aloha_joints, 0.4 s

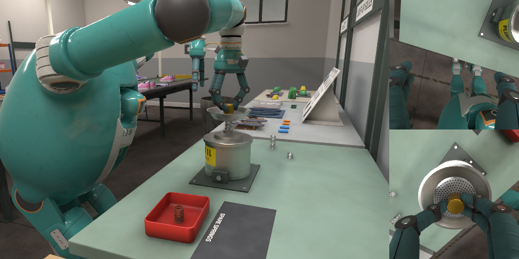R joints 119 54 -71 105 106 -96 -129, 449 -73 203, 0 0 -100, -88 -47 1, 17, tips 0 -17 144, 12 17 146, -12 16 146. L joints 146 73 -94 129 -56 81 -9, 340 135 238, -1 0 -100, 0 -100 0, 126, tips 0 75 146, 12 -74 146, -12 -74 146. Torso joints 414. Base. Camera 440 -880 333, -10 97 -24, 99 11 -1
[2.551, 1.280, -1.645, 2.255, -0.985, 1.419, -0.164, 1.00, 0.000, 0.075, 0.146, 0.012, -0.074, 0.146, -0.012, -0.074, 0.146, 2.069, 0.947, -1.232, 1.840, 1.845, -1.667, -2.254, 0.13, 0.000, -0.017, 0.144, 0.012, 0.017, 0.146, -0.012, 0.016, 0.146, 0.414, 0.000, 0.000, 0.000]

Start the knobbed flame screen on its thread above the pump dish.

[2.551, 1.279, -1.644, 2.254, -0.985, 1.420, -0.164, 1.00, 0.000, 0.075, 0.146, 0.012, -0.074, 0.146, -0.012, -0.073, 0.146, 2.112, 0.962, -1.296, 1.846, 1.865, -1.624, -1.692, 0.01, 0.000, 0.010, 0.130, 0.012, -0.005, 0.137, -0.012, -0.006, 0.136, 0.413, 0.000, 0.000, 0.000]
